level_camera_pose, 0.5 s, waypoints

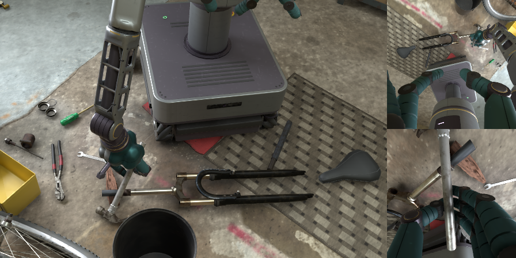R -134 1283 892, 16 96 25, -84 0 55, 0, tips 0 -18 230, 37 2 234, 0 6 235, -37 0 232. L 123 589 909, 0 100 0, -100 0 6, 44, tips 0 38 232, 37 -164 207, 0 -34 234, -37 -164 206. Camera 1402, 5 76 65, 100 -7 0
R466821473516596525416500555000t500500500i500500500m500500500r500500500 L531647477500600500400500506044t500500500i500500500m500500500r500500500

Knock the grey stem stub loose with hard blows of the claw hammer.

R468824475513597521416499555000t500507498i500500498m500496497r500503500 Lm500499500
